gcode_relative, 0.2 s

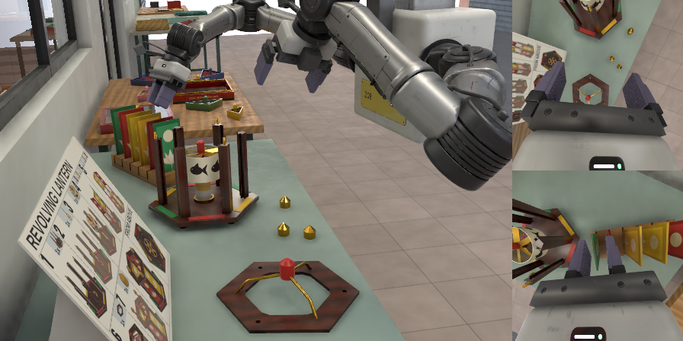R 572 -284 223, 51 22 -83, 40 -92 0, 27. L 402 194 350, 23 -54 -81, -97 -4 -24, 94. Base. Camera 768 1149 548, -28 -90 -35, -95 31 -3

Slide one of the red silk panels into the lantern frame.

T1 G91 G1 X-0.3 Y-0.7 Z-9.3 A0.0 B0.0 C0.0 S26.6
